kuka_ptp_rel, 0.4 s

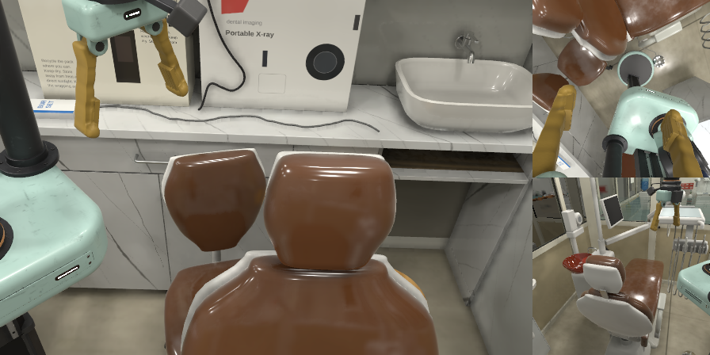R joints -53 6 63 1 110 51, 198 189 1402, 0 3 -100, 3 -100 -3, 100. Torso joints 950. Camera 618 -46 1678, -53 57 -63, 71 71 5

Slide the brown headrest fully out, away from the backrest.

PTP_REL {A1 3.16, A2 -11.97, A3 27.88, A4 8.13, A5 -26.18, A6 -11.36}
